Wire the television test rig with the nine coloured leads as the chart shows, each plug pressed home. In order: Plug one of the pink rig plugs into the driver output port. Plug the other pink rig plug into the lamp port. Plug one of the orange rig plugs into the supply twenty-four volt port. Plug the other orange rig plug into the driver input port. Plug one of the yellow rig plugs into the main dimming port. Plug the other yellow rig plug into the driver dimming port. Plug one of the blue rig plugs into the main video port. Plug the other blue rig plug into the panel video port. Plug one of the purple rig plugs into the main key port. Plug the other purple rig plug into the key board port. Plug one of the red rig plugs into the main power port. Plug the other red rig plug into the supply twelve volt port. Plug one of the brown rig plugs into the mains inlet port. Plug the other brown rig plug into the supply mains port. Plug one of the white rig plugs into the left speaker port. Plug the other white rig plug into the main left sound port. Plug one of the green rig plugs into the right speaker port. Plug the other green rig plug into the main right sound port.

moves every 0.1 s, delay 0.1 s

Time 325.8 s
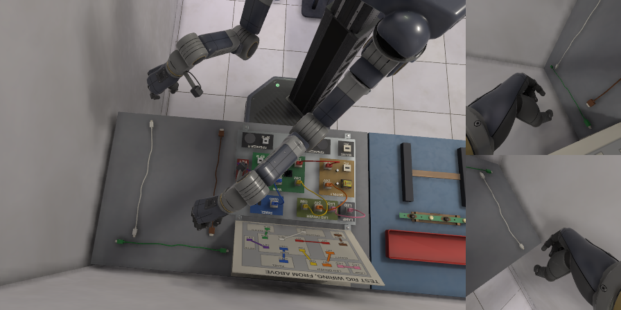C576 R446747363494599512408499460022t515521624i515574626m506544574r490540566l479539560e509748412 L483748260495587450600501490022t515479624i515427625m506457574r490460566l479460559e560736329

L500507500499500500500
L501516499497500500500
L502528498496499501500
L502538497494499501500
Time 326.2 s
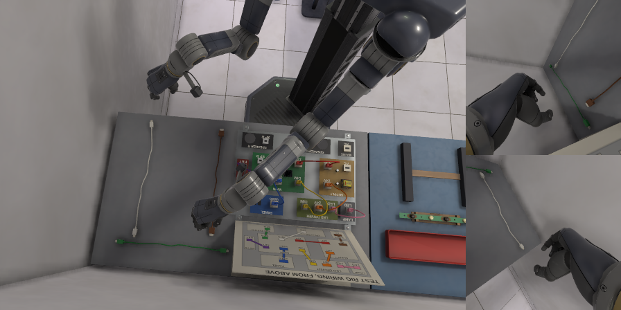C576 R445747363494599512408499460022t515521624i515574626m506544574r490540566l479539560e509747412 L483752259495586449600500490022t515479624i515427625m506457574r490460566l479460559e561737330

L502544497493500501500
L502546497493500501500
L502545497494499501500
L502543497494499501500
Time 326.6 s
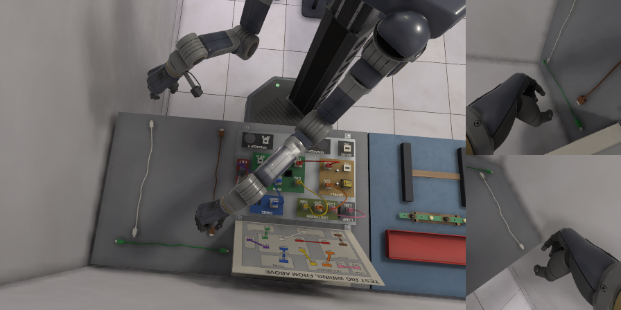C576 R446747363494599512408499460022t515521624i515574626m506544574r490540566l479539560e509747412 L484770257495581441600501491022t515479624i515427625m506457574r490460566l479460559e567744335

L501539499
L501533500498500500500
L501523501
L501515501
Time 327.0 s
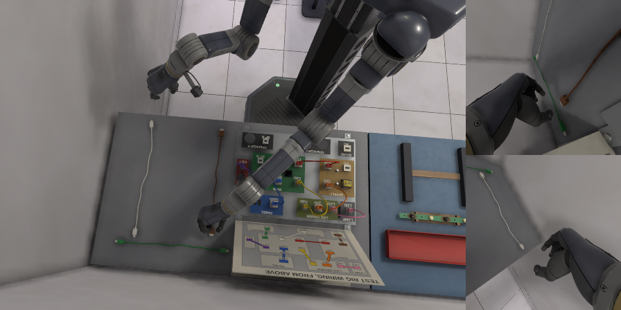C576 R446747363494599512408499460022t515521624i515574626m506544574r490540566l479539560e509747412 L484788256495577437600500492022t515479624i515427625m506457574r490460566l479460559e569746337

L501506501
hold
hold
hold
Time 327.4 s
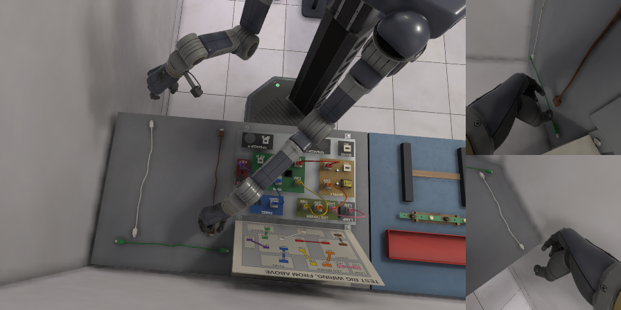C576 R446747363494599512408499460022t515521624i515574626m506544574r490540566l479539560e509747412 L484792256495577436600500492022t515479624i515427625m506457574r490460566l479460559e569746337

hold
L500509501499500500500t500498500i500503500
L500518501498499500500t500497500i500504500
L501517502497499501500i500504500
L501512502497499501500t500497501i500504500
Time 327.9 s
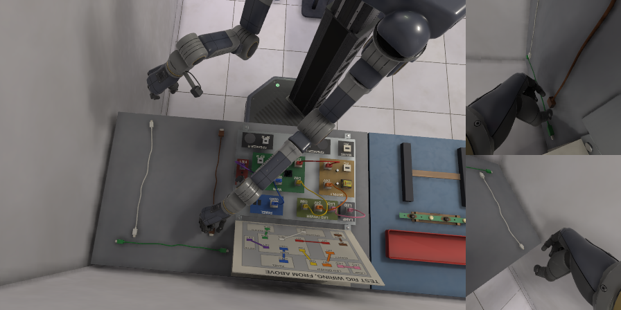C576 R446747363494599512408499460022t515521624i515574626m506544574r490540566l479539560e509747412 L484797256495576435600500493019t515477624i515429625m506457574r490460566l479460559e569746337

L501507502i500504500
Lt500497500i500504500
Lt501495500i500505500
Lt501494500i500505500
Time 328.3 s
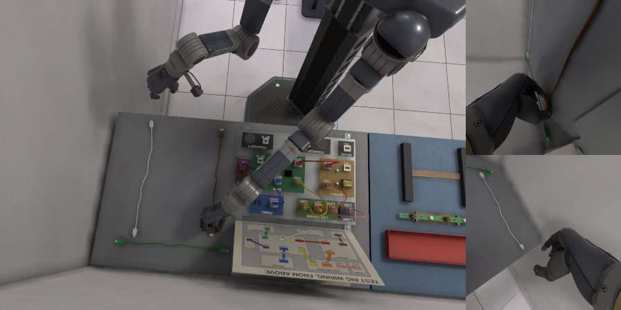C576 R446747363494599511408499460022t515521624i515574626m506544574r490540566l479539560e509747412 L484799256495574433600501494015t514475624i515433625m506457574r490460566l479460559e569747338

Li500505500
L501499501t501495500i501506500
L501492502t501494500i501506500
L502481503t501497499i501504499
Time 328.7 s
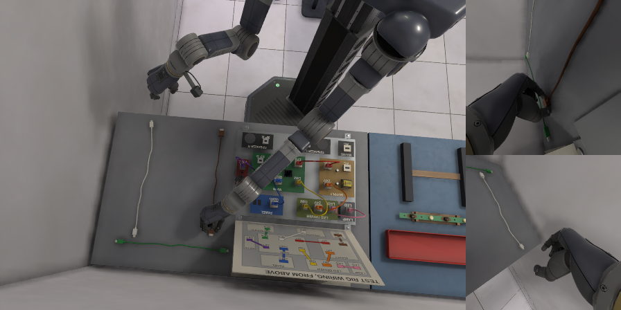C576 R446747363494599512408499460022t515521624i515574626m506544574r490540566l479539560e509747412 L484799256495574433600501494008t514470625i515437626m506457574r490460566l479460559e569747338

L502468504501499500500t501493497i501508497m500500499r500500498l500500499
R502500501 L503462506504499500500m500500497r500500497l500500497
R507504499501502500500 L505468508509499500500t501492498
R514510495503504501500 L507478508514498500500t501490498i501508498m500500497r500500497l501499498
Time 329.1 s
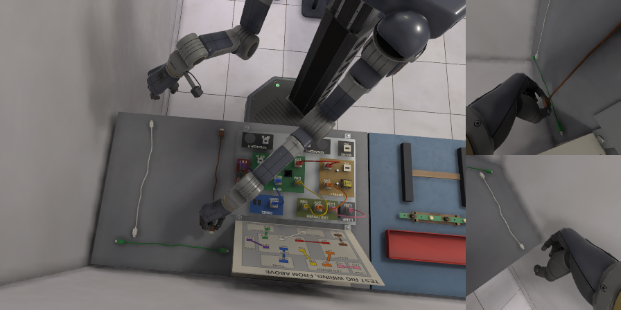C576 R446747363494599512408499461022t515521624i515574626m506544574r490540566l479539560e509748412 L485786258496577437600501495008t515470624i516439625m506456572r490460564l478460557e570748339

R524518490506507501500 L508484507517497500500t501489497i501509497m500500497r500500497l501499498
R532525486507510501500 L509486506518497500500t501488497i501511497m500500497l501499498
R536528485508511501500 L509487506518498500500t501493498i501507498m500500497r500500497l500500498
R538529485509511501500 L509488507518498500500m500500497l500500498
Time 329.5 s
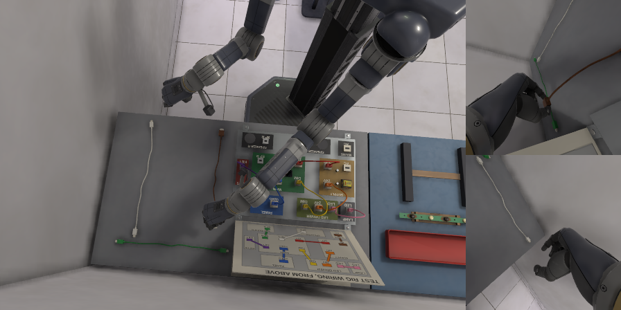C576 R457756358495598521404501472022t515521624i515574626m506544574r490540566l479539560e514749412 L488780262497591458600503499007t515469624i515438626m506456569r490460561l479459555e568746336

R538529485509511501500 L509488507518497500500m500500497r500499498l500500498
R537529484508512501500 L508488507518497500500
R536530485508512501500 L508488508518497500500r499499499
R536529485508511501500 L509488508518498500500
